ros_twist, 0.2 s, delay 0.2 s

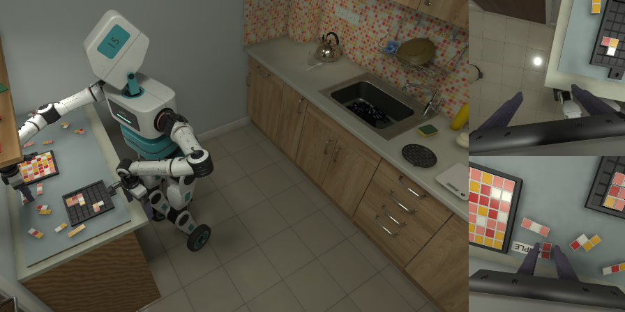R 614 -238 49, 0 0 -100, 20 98 0, 38. L 340 270 106, 0 0 -100, 0 -100 0, 128. Base. Camera 705 1091 1256, -55 -43 -72, -63 78 1

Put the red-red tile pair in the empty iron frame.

right_twist: {linear: {x: 0.003, y: 0.003, z: -0.023}, angular: {x: 0.00, y: 0.00, z: 0.04}}
right_gripper: {position: 0.038}
left_twist: {linear: {x: 0.000, y: 0.000, z: 0.000}, angular: {x: 0.00, y: 0.00, z: 0.00}}
left_gripper: {position: 0.128}
cmd_vel: {linear: {x: 0.000, y: 0.000}, angular: {z: 0.00}}
